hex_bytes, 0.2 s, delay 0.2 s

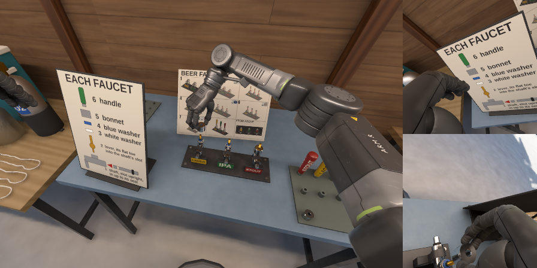R 2 410 448, 1 100 -1, -78 0 -63, 21, tips 15 29 124, 23 65 125, 6 66 125, -10 43 56, -22 42 51. L -322 195 220, 0 100 0, 16 0 -99, 96, tips 15 12 123, 21 -106 124, 4 -106 125, -13 -107 122, -28 -104 102. Base. Head -9 45. Camera 618, 0 71 70, 100 0 0

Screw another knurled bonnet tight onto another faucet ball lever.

8057FF80F800800800EDC80080080080080080080080080080080080080080080080F8077FB800800800000800800800800800800800800800800800800800800800800800800800800
